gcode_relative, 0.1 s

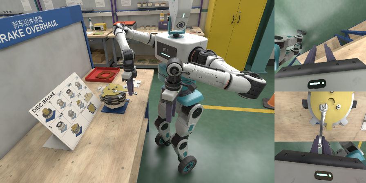R 419 7 149, -1 -2 -100, -73 -68 2, 13. L 379 360 190, 0 0 -100, 86 50 0, 36. Base. Camera 766 799 707, -37 -75 -54, -88 47 -6

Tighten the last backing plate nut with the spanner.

T1 G91 G1 X6.4 Y4.7 Z-0.3 A-0.2 B0.0 C-4.0 S0.0
